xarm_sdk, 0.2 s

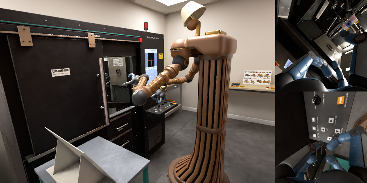R 556 -139 938, 41 0 -91, -64 71 -29, 14, tips 0 0 179, 35 0 132, 0 34 132, -34 0 132. L 692 175 1221, 91 -30 -28, 31 95 -1, 150, tips 0 93 178, -26 0 113, 0 -77 179, -77 0 179. Base. Camera -427 1391 1492, 63 -74 -22, -77 -64 -5
right.set_servo_cartesian([555.7, -138.9, 937.8, -162.4, 16.7, -132.7])
right.set_gripper_position(63)
right.move_thumb(0.0, -0.1, 178.6)
right.move_index(34.6, 0.3, 132.1)
right.move_middle(0.1, 34.0, 132.0)
right.move_ring(-33.9, 0.1, 132.3)
left.set_servo_cartesian([691.7, 175.3, 1221.5, -177.7, 73.7, 164.2])
left.set_gripper_position(654)
left.move_thumb(0.0, 92.8, 178.5)
left.move_index(-25.5, 0.0, 113.0)
left.move_middle(0.1, -77.2, 179.0)
left.move_ring(-77.2, 0.2, 178.5)
base.move(0.0, 0.0, 0.0)

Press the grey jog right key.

right.set_servo_cartesian([555.4, -139.5, 937.6, -162.4, 16.7, -132.7])
right.set_gripper_position(62)
right.move_thumb(0.0, 0.3, 178.9)
right.move_index(34.7, 0.3, 132.0)
right.move_middle(0.1, 34.2, 132.4)
right.move_ring(-33.9, 0.2, 132.7)
left.set_servo_cartesian([653.6, 141.1, 1216.1, -171.8, 77.7, 161.7])
left.set_gripper_position(656)
left.move_thumb(0.0, 92.4, 178.5)
left.move_index(-25.8, 0.0, 113.7)
left.move_middle(-0.1, -76.8, 178.7)
left.move_ring(-76.9, 0.2, 178.6)
